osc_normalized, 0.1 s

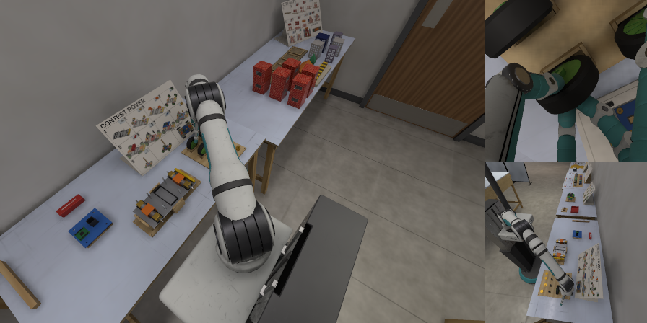R 612 -436 922, 0 0 -100, 100 0 0, 17, tips 0 -17 145, 100 -32 140, 9 14 145, -9 14 145, -96 -31 143. Base. Camera -16 123 1735, 32 -49 -81, -83 -55 0

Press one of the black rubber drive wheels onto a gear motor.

[0.000, 0.003, 0.049, 0.000, 0.000, 0.000, 0.97, 0.000, 0.000, 0.000, 0.000, 0.000, 0.000, 0.000, 0.000, 0.000, 0.000, 0.000, 0.000, 0.000, 0.000, 0.000, 0.000, 0.000, 0.000]
